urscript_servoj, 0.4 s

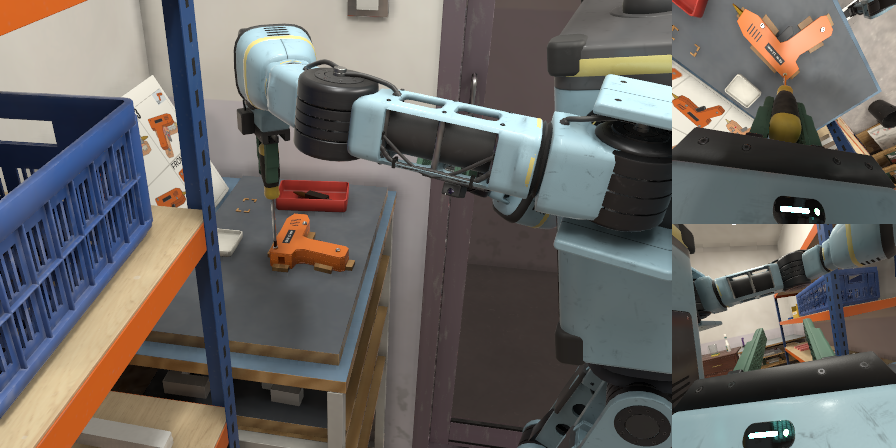R joints 4 10 -26 127 -73 47 -76, 275 34 1119, 10 90 42, 99 -11 1, 52. L joints 105 9 -95 59 -84 90 -84, 568 67 1071, 0 2 -100, -73 68 1, 29. Torso joints 509. Base. Camera 15 989 1571, 36 -79 -49, -91 -42 0
servoj([0.0703, 0.1787, -0.4621, 2.2127, -1.2727, 0.8257, -1.3272]) # right
rq_move(134) # right
servoj([1.8335, 0.1631, -1.6573, 1.0273, -1.4693, 1.5694, -1.4605]) # left
rq_move(187) # left
set_torso([0.509])
set_base([0.000, 0.000, 0.0000])

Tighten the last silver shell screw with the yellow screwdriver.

servoj([0.0714, 0.1787, -0.4620, 2.2129, -1.2729, 0.8256, -1.3264]) # right
servoj([1.8172, 0.1626, -1.6293, 1.0386, -1.5003, 1.5672, -2.3873]) # left
rq_move(255) # left
set_base([0.000, 0.000, 0.0001])
